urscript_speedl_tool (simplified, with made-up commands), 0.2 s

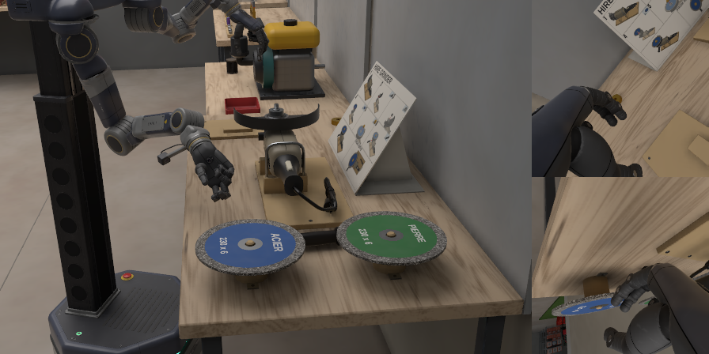R -139 614 1373, 8 -3 -100, 60 80 2, 27, tips 15 26 124, 24 68 125, 7 68 125, -10 40 66, -22 39 59. L -63 469 2164, 0 100 1, -97 -1 26, 58, tips 15 -10 124, 24 -83 125, 6 -83 125, -10 -40 66, -21 -39 60. Base. Camera 738, -1 39 92, 100 2 0

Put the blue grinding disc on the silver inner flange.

right: speedl(in_tool([0.048, 0.120, 0.071, 0.18, -0.89, -1.33]), a=5)
right: rq_move(180)
right: set_thumb([0.000, 0.000, 0.000])
right: set_index([0.000, 0.000, 0.000])
right: set_middle([0.000, 0.000, 0.000])
right: set_ring([0.000, 0.000, 0.000])
right: set_little([0.000, 0.000, 0.000])
left: speedl(in_tool([0.000, 0.000, 0.000, 0.00, 0.00, 0.00]), a=5)
left: rq_move(101)
left: set_thumb([0.000, 0.000, 0.000])
left: set_index([0.000, 0.000, 0.000])
left: set_middle([0.000, 0.000, 0.000])
left: set_ring([0.000, 0.000, 0.000])
left: set_little([0.000, 0.000, 0.000])
set_base([0.000, 0.000, 0.00])
